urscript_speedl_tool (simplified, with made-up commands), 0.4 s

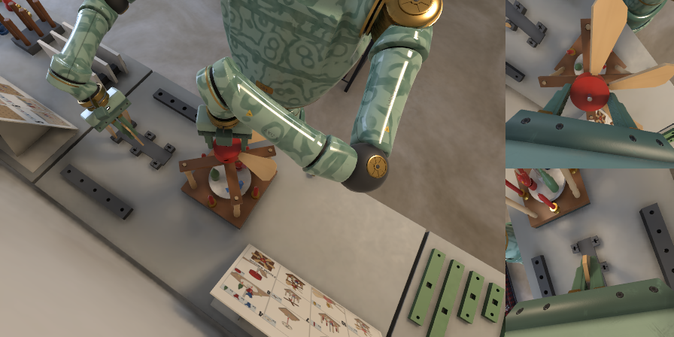R -315 694 404, 38 91 -19, -63 10 -77, 4. L -34 574 310, -1 100 1, 100 1 -5, 67. Base. Camera 832, 4 92 40, 100 -5 0

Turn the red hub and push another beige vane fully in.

right: speedl(in_tool([0.139, -0.083, -0.016, 0.34, 0.87, 0.72]), a=5)
right: rq_move(254)
left: speedl(in_tool([0.000, 0.000, 0.000, 0.00, 0.00, 0.00]), a=5)
left: rq_move(123)
set_base([0.000, 0.000, 0.000])
